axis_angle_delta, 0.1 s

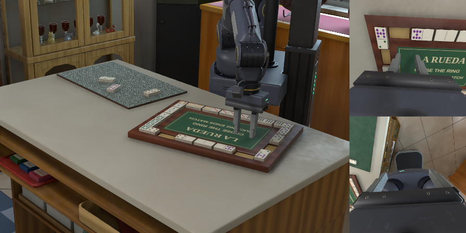R 308 3 316, 0 0 -100, 0 -100 0, 110. L -122 716 64, 0 0 -100, 98 -18 0, 37. Base. Camera -448 2178 713, 32 -87 -38, -93 -35 3

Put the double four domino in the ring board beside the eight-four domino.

right position: 0.0 0.0 0.0; rotation: 0.98 0.19 0.04 0.1
left position: 5.5 -4.1 0.0; rotation: -0.02 0.01 -1.00 2.5
base: 0.0 0.0 0.0
